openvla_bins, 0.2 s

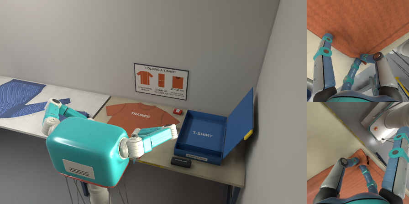R -115 409 1921, 1 81 58, -95 -17 26, 5, tips 0 -7 123, 96 0 109, 0 12 123, -96 0 109. L -491 340 2027, 1 81 58, 95 18 -26, 0, tips 0 15 121, 77 0 121, 0 4 121, -76 0 122. Base. Camera 1456, -1 -82 -58

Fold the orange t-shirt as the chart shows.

127 128 128 128 128 128 0 128 130 128 128 128 128 128 126 127 128 128 128 128 128 128 128 128 128 0 128 128 128 128 128 128 128 128 128 128 128 128 128 128 128
